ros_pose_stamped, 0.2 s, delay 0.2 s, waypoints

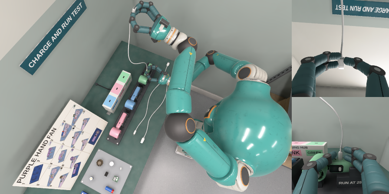R 583 -179 105, 100 -7 2, -7 -99 8, 17, tips 0 -18 145, 12 16 146, -12 16 146. L 625 -116 597, 95 -4 30, 5 100 -1, 8, tips 0 16 129, 12 -7 130, -12 -11 131. Base. Camera 394 303 1012, 13 -32 -94, -92 -40 1
right_pose: {position: {x: 0.5832, y: -0.1791, z: 0.1052}, orientation: {x: 0.698, y: 0.003, z: 0.714, w: 0.055}}
right_gripper: {position: 0.0166}
right_thumb: {thumb_x: 0.0000, thumb_y: -0.0176, thumb_z: 0.1446}
right_index: {index_x: 0.0115, index_y: 0.0160, index_z: 0.1461}
right_middle: {middle_x: -0.0115, middle_y: 0.0162, middle_z: 0.1460}
left_pose: {position: {x: 0.6245, y: -0.1160, z: 0.5971}, orientation: {x: 0.012, y: 0.593, z: -0.021, w: 0.805}}
left_gripper: {position: 0.0078}
left_thumb: {thumb_x: 0.0000, thumb_y: 0.0159, thumb_z: 0.1291}
left_index: {index_x: 0.0115, index_y: -0.0068, index_z: 0.1300}
left_middle: {middle_x: -0.0115, middle_y: -0.0113, middle_z: 0.1307}
base: {forward: 0.0000, left: 0.0000, turn_left: 0.000}

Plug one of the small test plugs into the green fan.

right_pose: {position: {x: 0.5824, y: -0.1788, z: 0.1053}, orientation: {x: 0.702, y: 0.005, z: 0.710, w: 0.056}}
right_gripper: {position: 0.0308}
right_thumb: {thumb_x: 0.0000, thumb_y: -0.0239, thumb_z: 0.1453}
right_index: {index_x: 0.0115, index_y: 0.0229, index_z: 0.1468}
right_middle: {middle_x: -0.0115, middle_y: 0.0234, middle_z: 0.1466}
left_pose: {position: {x: 0.6246, y: -0.1159, z: 0.5966}, orientation: {x: 0.012, y: 0.593, z: -0.021, w: 0.805}}
left_gripper: {position: 0.0000}
left_thumb: {thumb_x: 0.0000, thumb_y: 0.0066, thumb_z: 0.1242}
left_index: {index_x: 0.0115, index_y: -0.0003, index_z: 0.1264}
left_middle: {middle_x: -0.0115, middle_y: -0.0022, middle_z: 0.1262}
base: {forward: -0.0002, left: 0.0004, turn_left: 0.000}
